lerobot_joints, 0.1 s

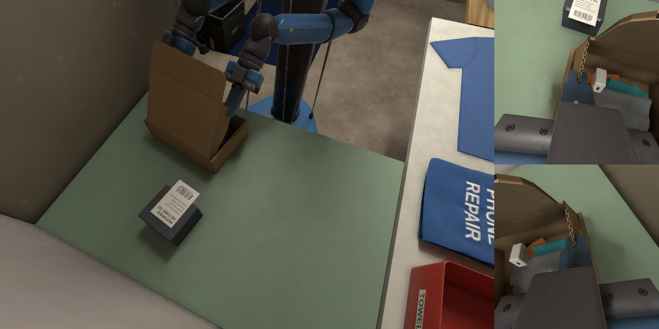R joints -5 -19 124 -16 -54 24, 490 -228 175, 79 -15 -60, -23 -97 -6, 2. L joints -35 -4 112 -26 -61 36, 525 14 176, 80 -8 -60, -6 -100 6, 2. Torso joints 750. Base. Camera 897 267 702, -41 -23 -88, -44 90 -2
{"right_j1.pos": -5.4, "right_j2.pos": -18.6, "right_j3.pos": 124.3, "right_j4.pos": -16.3, "right_j5.pos": -54.5, "right_j6.pos": 23.7, "right_grip.pos": 2, "left_j1.pos": -34.7, "left_j2.pos": -4.3, "left_j3.pos": 111.7, "left_j4.pos": -26.5, "left_j5.pos": -60.6, "left_j6.pos": 35.9, "left_grip.pos": 2, "t1.pos": 749.9, "forward.pos": 0.0, "left.pos": 0.0, "turn_left.pos": 0.0}

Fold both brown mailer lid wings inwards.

{"right_j1.pos": -6.3, "right_j2.pos": -21.1, "right_j3.pos": 122.9, "right_j4.pos": -19.9, "right_j5.pos": -48.1, "right_j6.pos": 28.0, "right_grip.pos": 4, "left_j1.pos": -35.5, "left_j2.pos": -6.4, "left_j3.pos": 110.7, "left_j4.pos": -30.1, "left_j5.pos": -55.7, "left_j6.pos": 40.3, "left_grip.pos": 4, "t1.pos": 749.9, "forward.pos": 0.2, "left.pos": 0.0, "turn_left.pos": 0.0}
